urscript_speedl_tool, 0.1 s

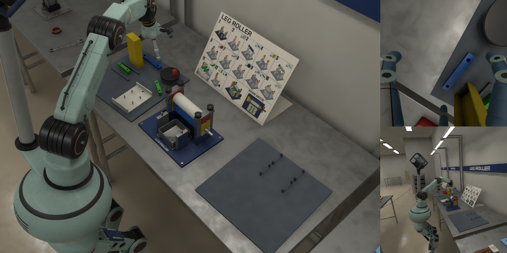R -155 1139 1479, 13 98 12, -73 18 -66, 142, tips 0 -92 141, 79 46 140, -79 46 141. Base. Camera 2076, 0 75 66, 100 0 0

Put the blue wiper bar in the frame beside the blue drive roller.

speedl(in_tool([0.004, 0.010, 0.080, 0.00, 0.00, 0.00]), a=5)
rq_move(0)
set_thumb([0.000, 0.000, 0.000])
set_index([0.000, 0.000, 0.000])
set_middle([0.000, 0.000, 0.000])
set_base([0.000, 0.000, 0.00])
